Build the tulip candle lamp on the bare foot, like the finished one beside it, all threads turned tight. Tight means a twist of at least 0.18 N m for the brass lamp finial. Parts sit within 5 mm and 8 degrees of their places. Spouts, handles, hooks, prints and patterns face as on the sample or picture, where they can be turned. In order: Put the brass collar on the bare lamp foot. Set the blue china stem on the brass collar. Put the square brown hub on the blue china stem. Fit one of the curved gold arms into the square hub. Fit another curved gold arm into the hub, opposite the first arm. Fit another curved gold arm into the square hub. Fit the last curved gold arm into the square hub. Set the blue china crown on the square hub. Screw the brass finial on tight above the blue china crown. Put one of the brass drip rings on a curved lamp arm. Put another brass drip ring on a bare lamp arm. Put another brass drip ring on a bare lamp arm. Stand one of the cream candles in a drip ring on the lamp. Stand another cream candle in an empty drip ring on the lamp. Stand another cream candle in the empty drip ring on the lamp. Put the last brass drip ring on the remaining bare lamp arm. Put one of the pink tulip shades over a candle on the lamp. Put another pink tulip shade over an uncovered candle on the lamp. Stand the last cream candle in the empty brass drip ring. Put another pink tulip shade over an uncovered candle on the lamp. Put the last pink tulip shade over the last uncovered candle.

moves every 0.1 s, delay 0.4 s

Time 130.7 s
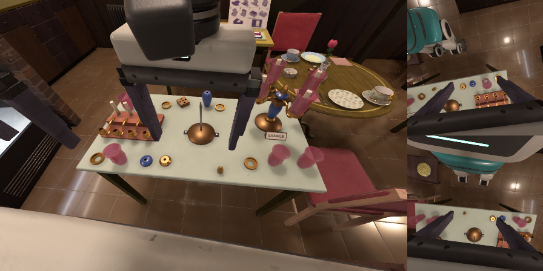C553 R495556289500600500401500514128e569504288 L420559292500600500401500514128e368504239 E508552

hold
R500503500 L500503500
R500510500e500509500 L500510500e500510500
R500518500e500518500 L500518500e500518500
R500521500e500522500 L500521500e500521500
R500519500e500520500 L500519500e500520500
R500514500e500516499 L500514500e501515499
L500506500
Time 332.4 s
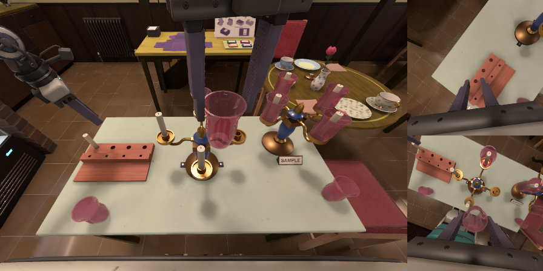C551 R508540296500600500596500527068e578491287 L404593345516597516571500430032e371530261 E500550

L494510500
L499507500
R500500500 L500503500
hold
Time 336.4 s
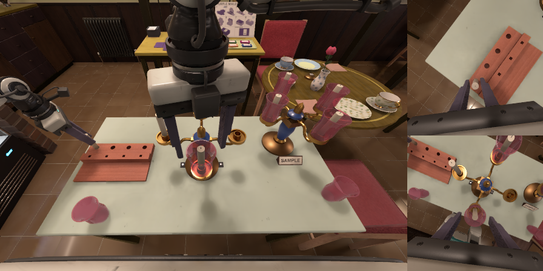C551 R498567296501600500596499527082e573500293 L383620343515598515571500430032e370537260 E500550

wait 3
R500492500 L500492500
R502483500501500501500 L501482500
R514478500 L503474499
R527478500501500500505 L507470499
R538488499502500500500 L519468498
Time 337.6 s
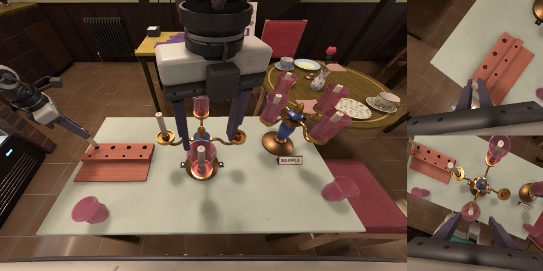C551 R504559296500600501596500527082e579497291 L385610343515598515571500430016e370535258 E500550

R547521499e544521476 L540466495
R547522499501500500500 L541466495
R547523499 L540466495e509485513
R546523499 L540466495e511482514
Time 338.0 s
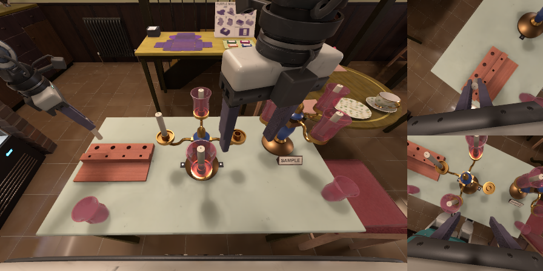C551 R524562296499600505596500527087e599502284 L400595341514598515571500430016e370531258 E500550

R546523499501500499500 L540466495
R546524499502500500500 L540466495
R546524499 L540466495
R546523499501500500500 L541466495
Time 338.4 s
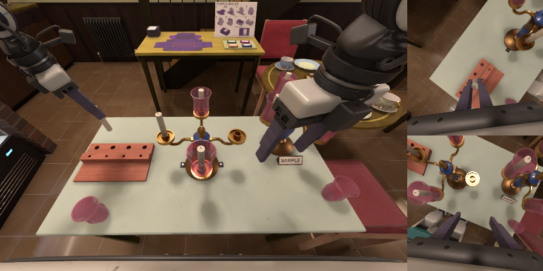C551 R545571295498600506596500527087e618513272 L418580339515598515571500430016e373525263 E500550

R546523499502500499500 L541467495
R546524499 L543470495
R546523499501500500500 L545473494e526478516
R546523500502500500500 L547478495
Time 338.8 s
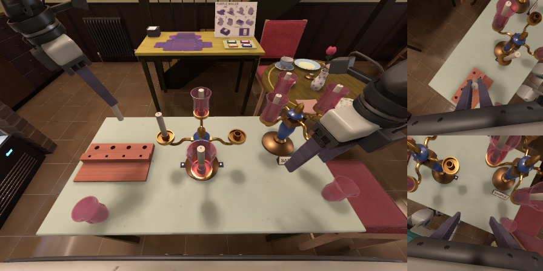C551 R565582295497600508596501527087e632525253 L435565337515598515571500430016e379518270 E500550

R547524500502500500500 L549483494
R546523499502500500500 L551489494
R544522499e497508471 L552495494
R537520500e498508479 L552501494
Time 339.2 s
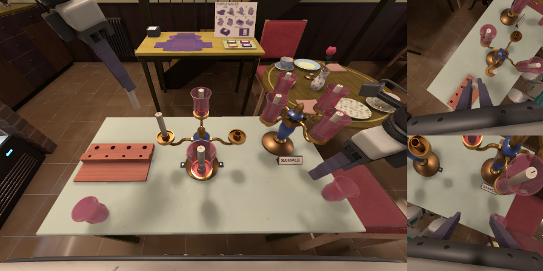C551 R585592295497599510596500527087e638534233 L454552334515598515571500430016e390509278 E500550

R528517500501501500500 L551507494
R516513500 L550514494
R506510500501500500500 L549519494
R501506501 L548521495
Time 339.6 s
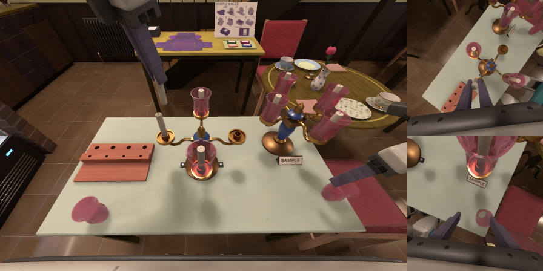C551 R605602294496599512596500527087e637538217 L476546332514598515571500430016e404502285 E500550

R500503500 L547521494e537502509
L547521494e539502507
L546521495
L539519496
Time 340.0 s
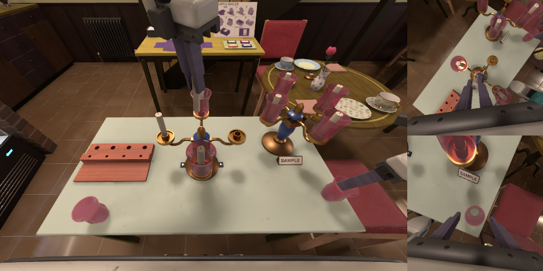C551 R613609294496599513596501527087e637539213 L498552329514598515571500430016e420501292 E500550

L529517496
L516514498
L506511499
L501506500
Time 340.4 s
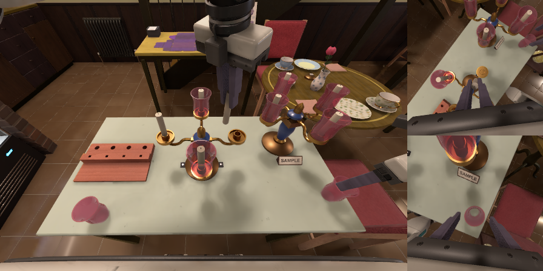C551 R613609294496599514596500527087e637539213 L519561327514598515571500430016e437503295 E500550

L500503500
hold
hold
hold
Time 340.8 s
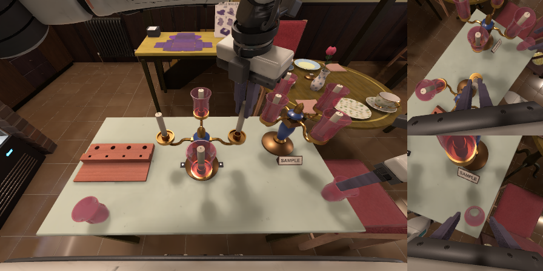C551 R613609294496599514596500527087e637539213 L527568326515598515571500430016e444505296 E500550

L499503500
L499506499
L500508500
L500507500
L500507500
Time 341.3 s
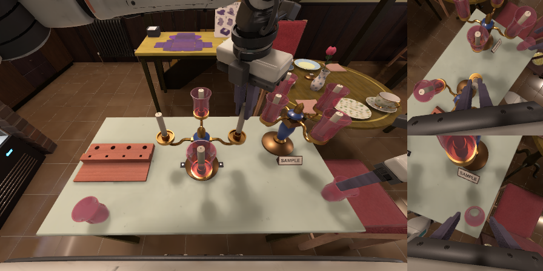C551 R613609294496599514596500527087e637539213 L527568326515598515571500430016e444506296 E500550

L500507500
L500508500
L500508500
hold
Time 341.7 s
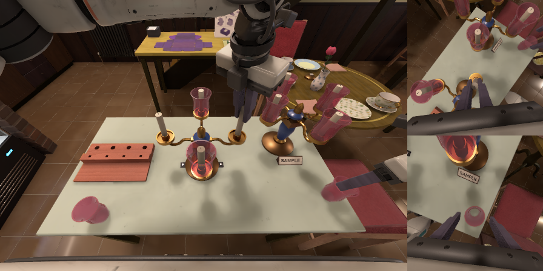C551 R613609294496599514596500527087e637539213 L527571325515598515571500430016e444507297 E500550

hold
hold
L500507500500500501500
L500511500
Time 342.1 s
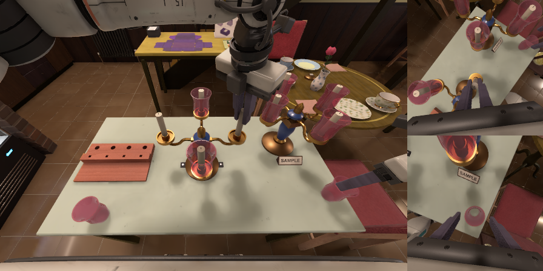C551 R613609294496599514596500527087e637539213 L527573326515598515571500430016e444508297 E500550

L500512500
L500512500
hold
hold
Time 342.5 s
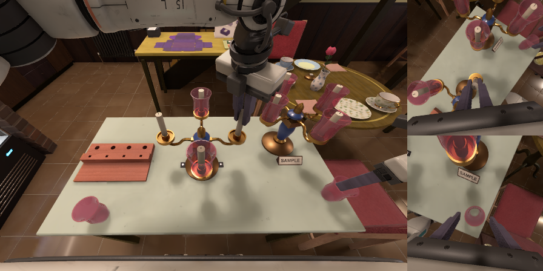C551 R613609294496599514596500527087e637539213 L527574326515598515571500430016e444508298 E500550

hold
R500507501 L500503500500500500515
R499514501 L500500500
R500519500
R500520500
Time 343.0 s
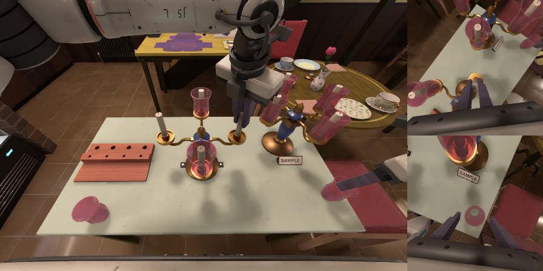C551 R613609294496599514596500527087e637539213 L527576326515598515571501430016e444509298 E500550

R500517500
R500511501
R500505500
hold
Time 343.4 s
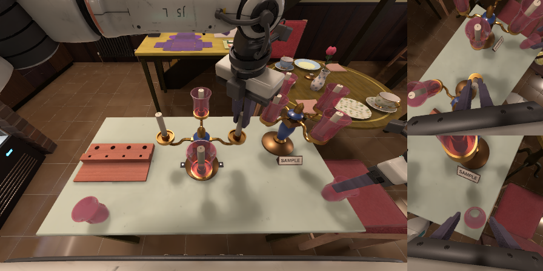C551 R613614294496599513596500527087e637539214 L527576325515598515571500430028e444509298 E500550

hold
R500500500500500500477
hold
hold
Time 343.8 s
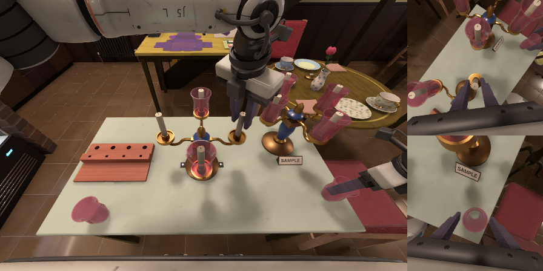C551 R613620295496599513596500527087e637538215 L527576325515598515571501430031e444509298 E500550

hold
hold
hold
L500498500
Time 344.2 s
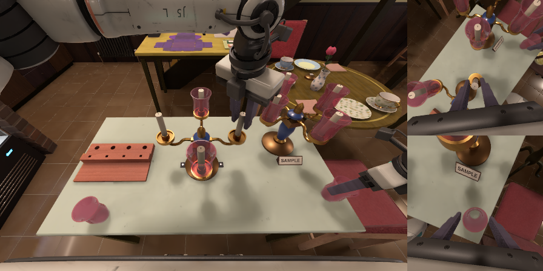C551 R613620294496599513596500527073e637538215 L527576325515598515571501430031e444509298 E500550

L500491500
L500484500
L500483500
L500485500
L500492500
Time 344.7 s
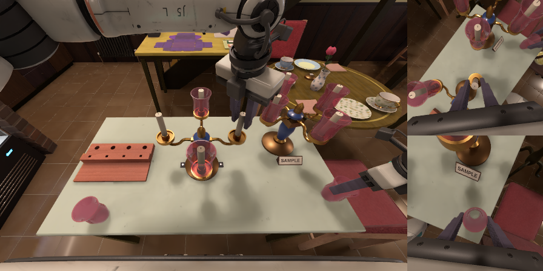C551 R613620294496599513596500527068e637538215 L527576325515598515571501430031e444509298 E500550

hold
L500500500
hold
R500499500 L500498500
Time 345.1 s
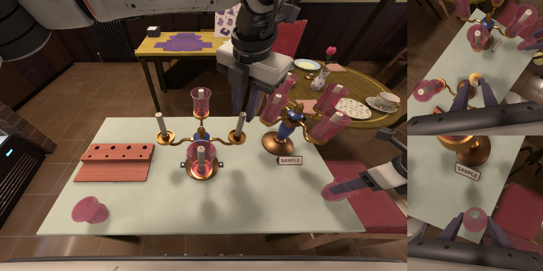C551 R613620294496599513596500527068e637539215 L527569326515598515571500430031e444506297 E500550

R500491500 L500491500500502500500
R499479501 L498483499500504500500
R494465502 L487478494501506499500
R488454504 L473479489501509499540
R485449505 L460485484501511498540
R484448506 L453490480500511498540
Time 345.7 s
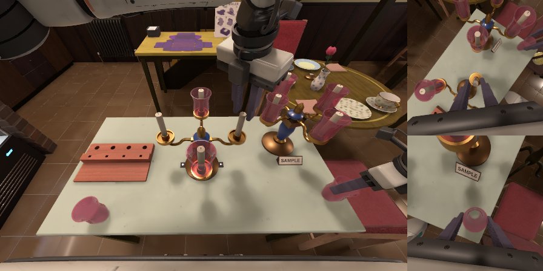C551 R613618294496599513596500527068e637538214 L527567325515598515570501429031e444505296 E500550

R484448506 L450494478500512499540
R484448506 L450497478501513499540e445506485
R483449506 L450502479500513499525e445511482
R482450507 L451507479500513498500e447516479
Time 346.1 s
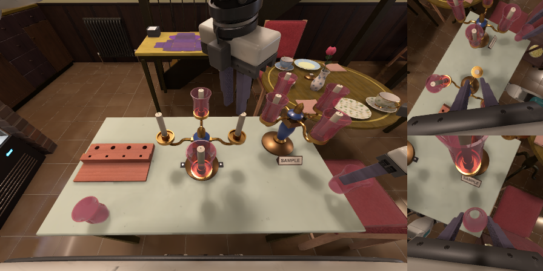C551 R609600296496599514596500527068e637538216 L516559321518597515561501421031e431502295 E500550

R479451508 L451513479500513498500
R475453509 L452518479500512499500
R470457511e490473539 L454521479499511499500
R465461513e487470538 L455524480499511499500
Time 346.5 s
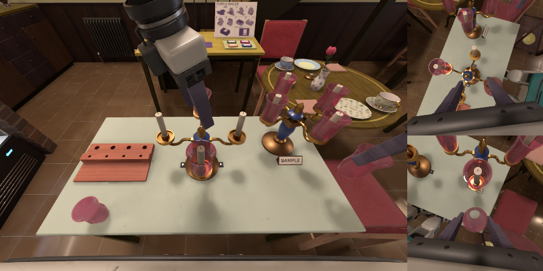C551 R602577298496599514596500527068e638535227 L495557312524596513545501411071e406505288 E500550

R461466514e483470538 L455527480499510499500
R457472515e479471538 L457529481500510499500
R454478517 L458530482500510499500
R451484518e473471533 L458531482500511499500
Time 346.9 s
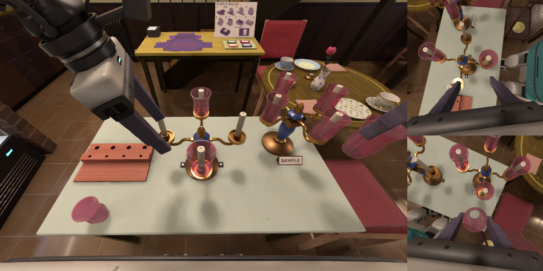C551 R591556302496599513596500527068e635526243 L474564303529595509528501404088e384516276 E500550

R450491518e471471528 L458531481499511499500
R449494518e469475528 L459530481499511499500
R449497518e466481529 L459530482500511499500
R449498519e463484529 L458531482500511499500
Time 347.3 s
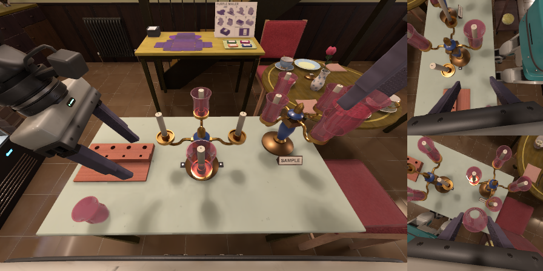C551 R572543309496599513596500527068e626513259 L455576294532595505513501401088e369528256 E500550

R450498519e461486527 L458531481500511499500
R452498517 L459530482500511499500
R461503514 L464527484500510500500
R473507510 L471523488499509500500
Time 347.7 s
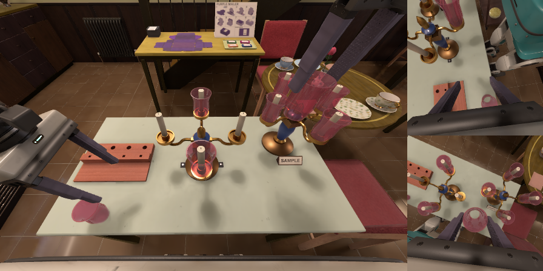C551 R550540317497599513596500527068e612502272 L437590286535594499496500400088e362534232 E500550

R486511506 L484517493499506500500
R496512502 L494513497500503500500
R500508500 L499507499
R501503500 L500503500
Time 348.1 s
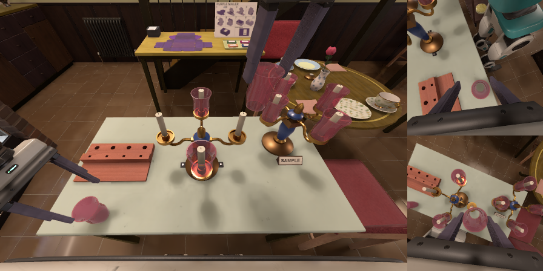C551 R530540324497599513596500527068e596497283 L420603278537593493481500402088e363535215 E500550

hold
hold
hold
R500508499
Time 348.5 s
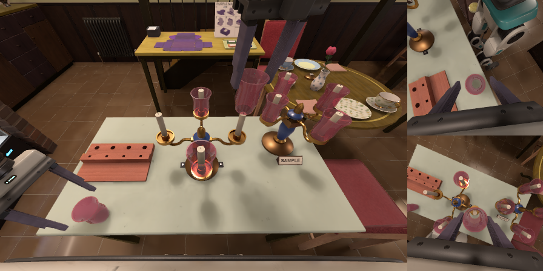C551 R526545325496599513596500527068e594498285 L416609276537593491475500403088e363535214 E500550

R501517499
R501528500
R500536500
R500539500
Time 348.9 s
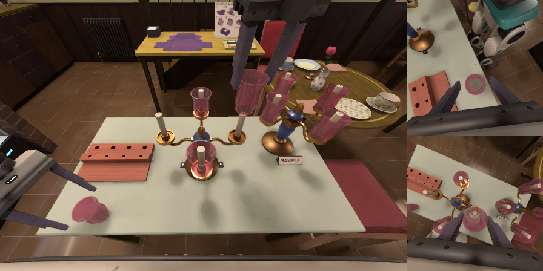C551 R526545325496599514596500527068e594498285 L416609276536593491475500403088e363535214 E500550

R500536500
R500529500e504509502
R500521500
R500514500
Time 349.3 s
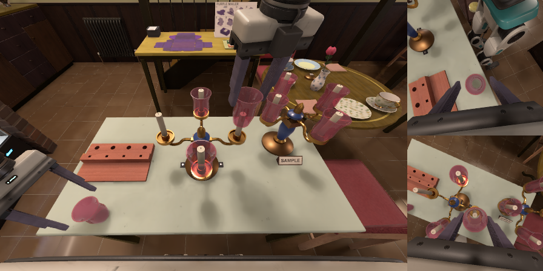C551 R526558325496599513596500527068e596503286 L416609276536593491475500403088e363535214 E500550

R500512500
R500511500
R500509500500500500515
hold
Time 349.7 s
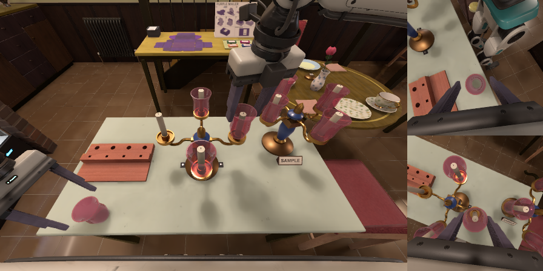C551 R526570325496599514596500527068e598508287 L416609276536593491475500403088e363535214 E500550

R500501500
hold
hold
hold
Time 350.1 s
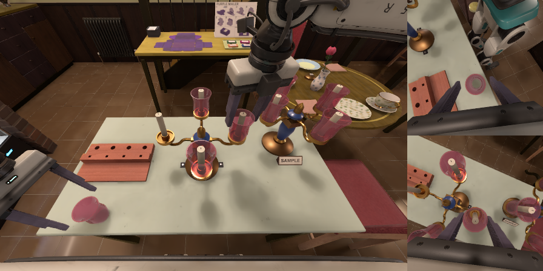C551 R526574325496599514596500527069e599510288 L416609276536593491475500403088e363535214 E500550

R500491500 L500507500
R500483500 L501514500
R500482500 L500519500
R500486500 L500521500
R500492500 L500517501
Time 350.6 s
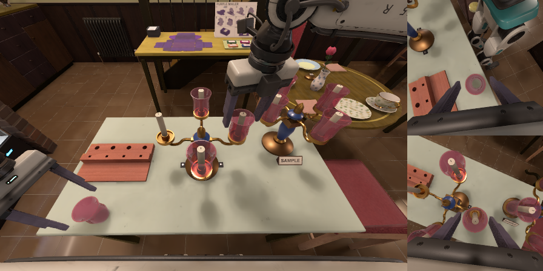C551 R526574325496599513596500527083e599510288 L416609276536593491475500403088e363535214 E500550

R500497500 L500511500
hold
L500501500
hold
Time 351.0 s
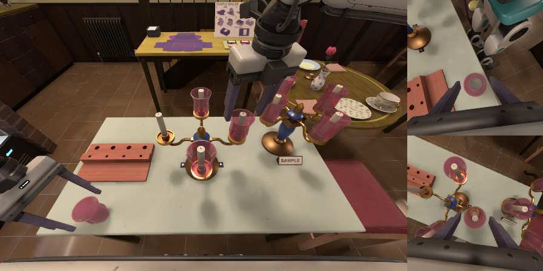C551 R526568325496599513596500527083e598508287 L416617276537593490475500403088e363535216 E500550

L500500500500500500477
hold
hold
hold
hold
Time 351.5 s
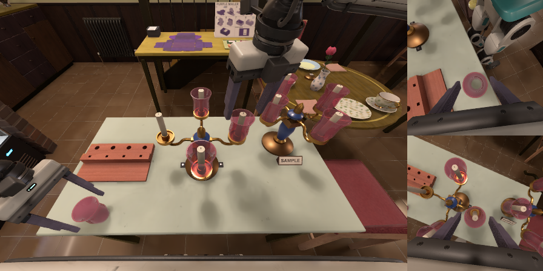C551 R526567325496599513596500527083e598507287 L416619276536593491475500403088e362535217 E500550

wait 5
R501492500 L500491500
R505484501500500500540 L501481501e499502496
R518478503500500500540 L509470507e500503504
R533477506500499500540 L517463514e499503516
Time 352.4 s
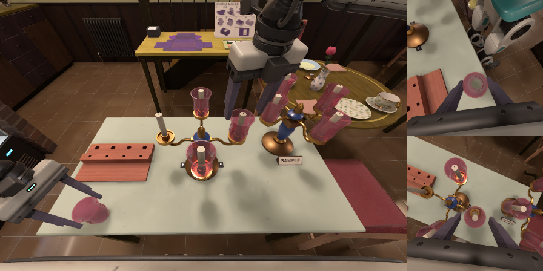C551 R526567325496599513596500527083e598507287 L416619276536593491475500403068e362535217 E500550

R543479508500500500540 L522459519
R547483508500500500540 L524458521
R548486508500500500540 L525457522
R546488507500500500540e521503481 L526457522
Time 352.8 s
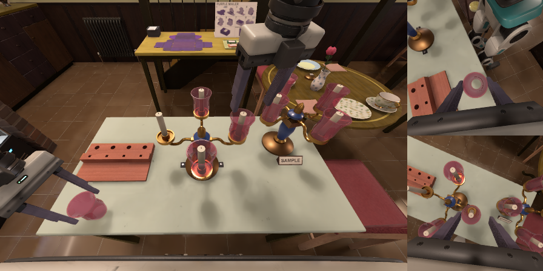C551 R532559326496599514596500527083e600506285 L418609278536593491475500403068e363535216 E500550

R538491506500500499520 L526457522
R528494505500500499500 L525458522
R515500503 L525458522e511483539
R506505501 L525458522e514482539
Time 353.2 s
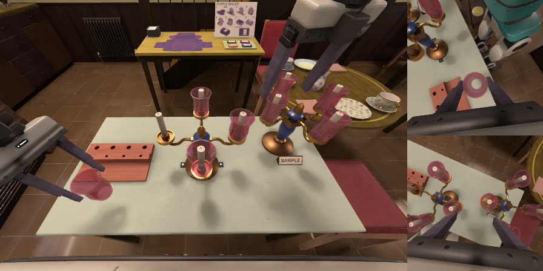C551 R552552330495599514596501527119e611507277 L429591288536593491475500403068e362535230 E500550

R502505500 L525457522e517480538
L526458522
L526458522
L527460522
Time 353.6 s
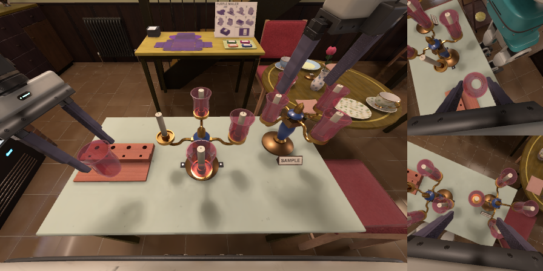C551 R562551331495599514596501527128e616508272 L440572297536593490475500403068e366530248 E500550

L528461524
L529463525
L528471524
L527482523
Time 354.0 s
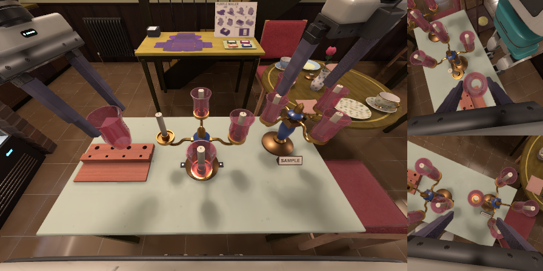C551 R562552331496599514596500527128e616509272 L451554307536593490475500403068e374521264 E500550

L524497522e523491516
L520508518
L512512511
L504512504
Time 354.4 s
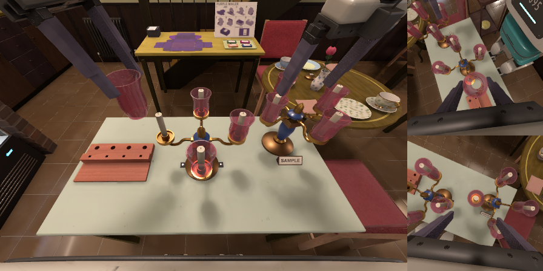C551 R562552331496599514596500527128e616509272 L463540317536593490475499403068e388512278 E500550

L500508500
hold
L500501500
hold
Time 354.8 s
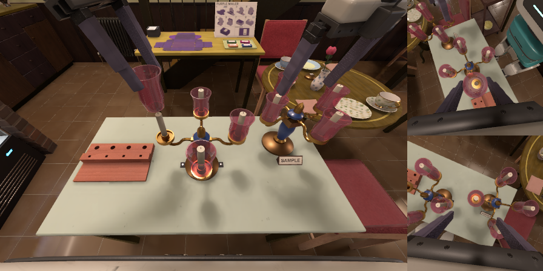C551 R562552331496599514596500527128e616509272 L470542324536593490475500403068e395510283 E500550

hold
hold
L500507500
L500517500
L500529501
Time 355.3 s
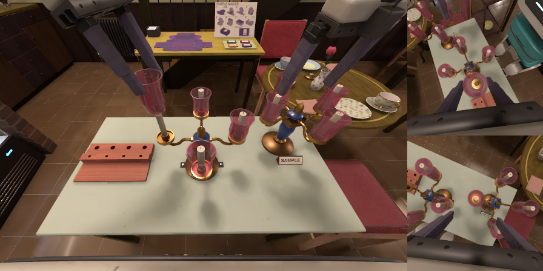C551 R562552331496599514596500527128e616509272 L470544324536593491475500403068e395511283 E500550

L500536501
L500539500
L500537499
L500529500e494511498
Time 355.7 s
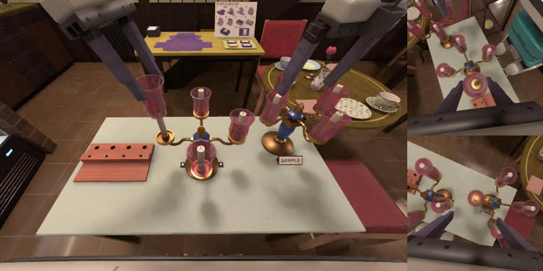C551 R562552331496599514596500527128e616509272 L470549324536593491475500403068e394513283 E500550

L500520500e496505498
R500501500 L500515500
L500512500
L500510500
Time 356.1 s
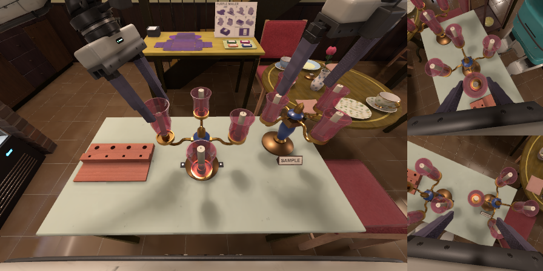C551 R562552331496599514596500527128e616509272 L470564324536593491475500403068e391521283 E500550

L499509500500500500514
L499505500
L500501500
hold
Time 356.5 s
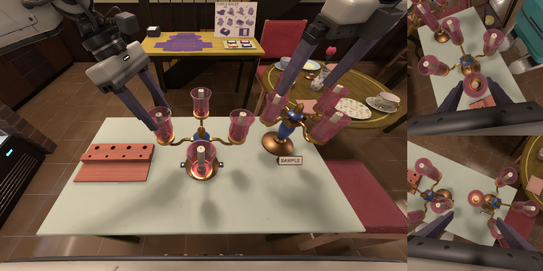C551 R562552331496599514596500527128e616509272 L470572324536593491475500403068e389523283 E500550

hold
hold
L500491500
L498483500
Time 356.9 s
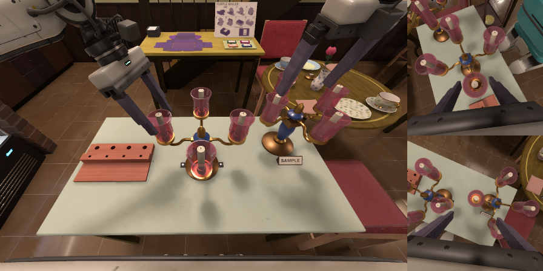C551 R562552331496599514596500527128e616509272 L470574324536593491475500403082e389524283 E500550

L489478501
L478478503500500500540
L463484505500500500540
L453492506500500500540
L449498506500500500540
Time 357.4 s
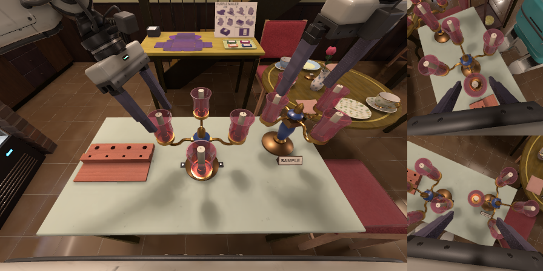C551 R562552331496599514596500527128e616509272 L470570324536593491475500403082e389523282 E500550

L450502505499500500540e484503482
L459503505499500500522
L470502504
L483505502
